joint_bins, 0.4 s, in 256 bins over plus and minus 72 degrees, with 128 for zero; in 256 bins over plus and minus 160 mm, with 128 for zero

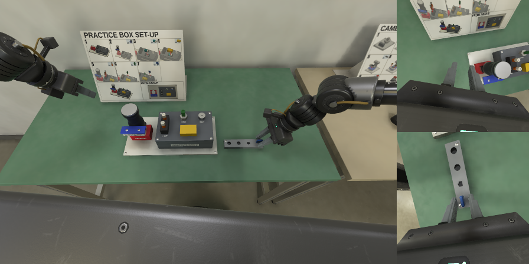R joints 92 44 -123 110 -40 4 -123, 457 -217 38, -4 40 -91, 100 10 0, 27. L joints 109 73 -99 127 -72 -7 -54, 482 401 229, 43 -13 -89, -30 -95 0, 27. Torso joints 761. Head 5 58. Camera 118 6 621, 52 4 -85, 8 -100 0

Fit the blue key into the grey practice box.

128 128 128 128 128 128 128 0 128 128 128 128 128 128 128 64 128 128 128
